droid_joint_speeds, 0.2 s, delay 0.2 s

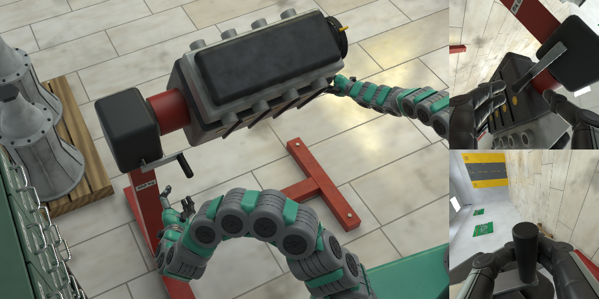R joints 29 25 -19 14 -34 -12 -142, 982 -137 801, 86 41 -30, -31 -5 -95, 0, tips 0 -4 145, 12 0 143, -12 6 146. L joints 77 12 -16 29 -72 -31 -109, 535 577 946, 92 -29 -26, 38 59 71, 55, tips 0 37 145, 12 -35 146, -12 -35 146. Camera -338 680 2337, 57 -17 -80, -32 -95 -2

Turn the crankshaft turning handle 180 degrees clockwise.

[-0.10, -0.15, 0.01, 0.12, -0.34, -0.01, 0.59, 1.00, 0.000, 0.000, 0.000, 0.000, 0.000, 0.000, 0.000, 0.000, 0.000, 0.00, 0.00, 0.00, 0.00, 0.00, 0.00, 0.00, 0.56, 0.000, 0.000, 0.000, 0.000, 0.000, 0.000, 0.000, 0.000, 0.000]
